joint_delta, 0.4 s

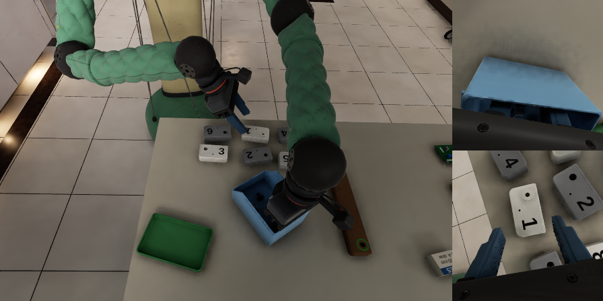R joints 49 10 -50 92 -125 81 -16, 816 182 60, 16 55 -82, 96 -28 0, 58. L joints 68 14 -46 40 -131 88 43, 1096 223 19, 10 -8 -99, 46 -88 12, 27. Torso joints 694. Camera 1284 54 569, -59 11 -80, 13 99 4

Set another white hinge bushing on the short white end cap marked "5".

L500499500499499500504498
